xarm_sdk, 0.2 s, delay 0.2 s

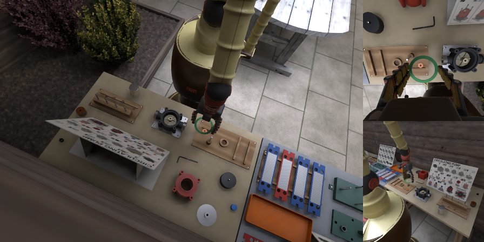R 421 136 928, 0 2 -100, 1 -100 -2, 83. Base. Camera 827 124 1756, -41 -9 -91, -39 92 8
arm.set_servo_cartesian([420.8, 136.0, 928.2, -178.7, -0.2, 0.3])
arm.set_gripper_position(536)
base.move(0.0, 0.0, 0.0)

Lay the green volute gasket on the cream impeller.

arm.set_servo_cartesian([423.6, 21.3, 902.2, -179.6, -0.3, 0.3])
arm.set_gripper_position(484)
base.move(-0.1, 0.0, 0.0)
